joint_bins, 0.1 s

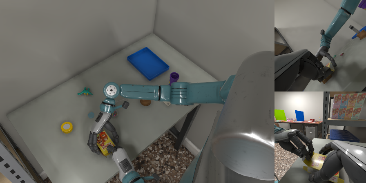R joints 44 18 -37 66 88 -79 -29, 456 -54 28, -55 35 -76, 49 87 5, 72, tips 15 3 124, 21 90 125, 4 91 125. L joints -9 1 -33 109 -19 -12 11, 418 -37 43, 63 -35 -69, -60 34 -72, 0, tips 15 -40 124, 21 -52 125, 4 -52 125. Torso joints 307. Base. Camera 215 302 940, 22 -57 -79, -90 -43 6

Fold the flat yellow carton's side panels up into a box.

128 128 128 128 128 128 128 171 128 133 128 128 123 128 128 123 128 128 128 128 128 128 128 128 0 128 128 128 128 128 128 128 128 128 128 128 128 128
